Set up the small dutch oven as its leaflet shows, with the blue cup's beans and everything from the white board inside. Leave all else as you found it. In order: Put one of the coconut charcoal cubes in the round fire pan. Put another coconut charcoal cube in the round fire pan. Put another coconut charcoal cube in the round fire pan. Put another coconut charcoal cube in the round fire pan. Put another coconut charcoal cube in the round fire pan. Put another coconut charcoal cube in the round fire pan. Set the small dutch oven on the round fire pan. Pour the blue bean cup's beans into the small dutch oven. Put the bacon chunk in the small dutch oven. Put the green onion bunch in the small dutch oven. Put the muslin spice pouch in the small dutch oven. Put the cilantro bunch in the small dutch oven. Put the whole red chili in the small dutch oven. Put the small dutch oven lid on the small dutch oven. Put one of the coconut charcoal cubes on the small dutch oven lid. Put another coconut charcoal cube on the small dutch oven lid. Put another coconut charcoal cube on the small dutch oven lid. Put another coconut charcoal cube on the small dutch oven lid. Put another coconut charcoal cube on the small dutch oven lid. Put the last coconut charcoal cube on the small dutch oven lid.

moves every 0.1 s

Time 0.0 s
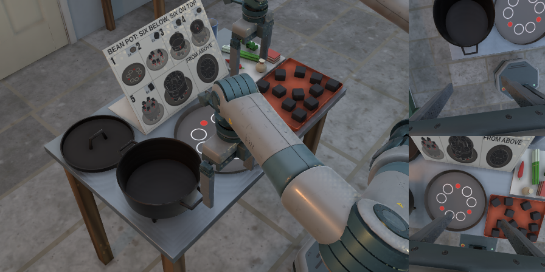C548 R536707506500600500568500574128e610652545 L516698392500600500568500574128e557629318

R502499500 L502499500
B502504500
B507514501
B513527501
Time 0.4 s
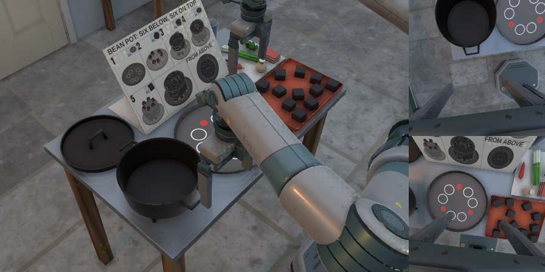C548 R534706505500600500568500574128e607652544 L515698392500600500568500574128e555629317

R497501498 B519540501
B524549502
B526553502
B526552502
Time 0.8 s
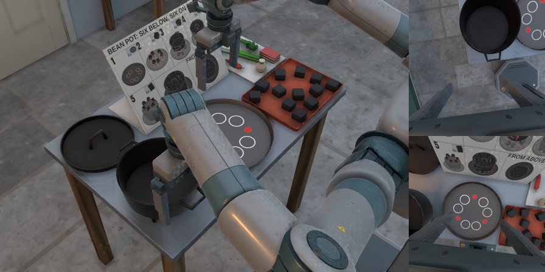C548 R509707495501600500567500574128e586653536 L490699381500600500567500574128e535629308

B524548502
B520540501
B514528501
B507515501
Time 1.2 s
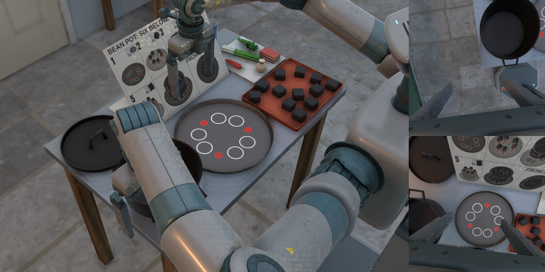C548 R493707488501600500567499574128e569652529 L474699374501600500567500574128e518629301

hold
hold
hold
hold
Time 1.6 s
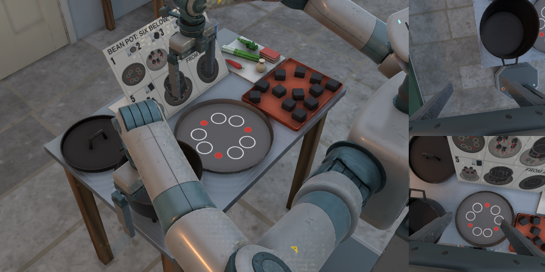C548 R494706488500600500567500574128e567652528 L476698374500600500567500574128e517629300

hold
hold
L502498500
hold
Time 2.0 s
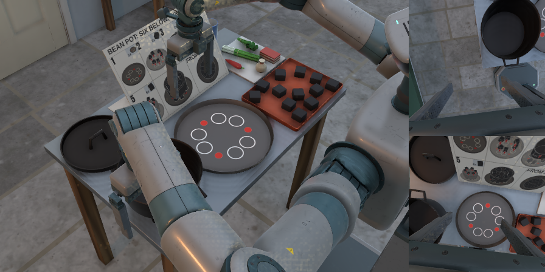C548 R493707488500600500567500574128e567652528 L475699374500600500567500574128e516629300

hold
hold
hold
hold
L501499499
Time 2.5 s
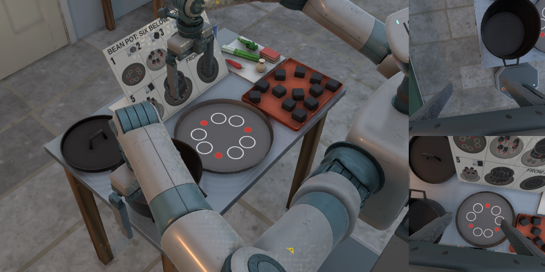C548 R493707488500600500567500574128e567652528 L475699374500600500567500574128e516629300

L501500498501499500500
L500501497
L499502495502498499500e498512493
L498503494503497499500e497516491
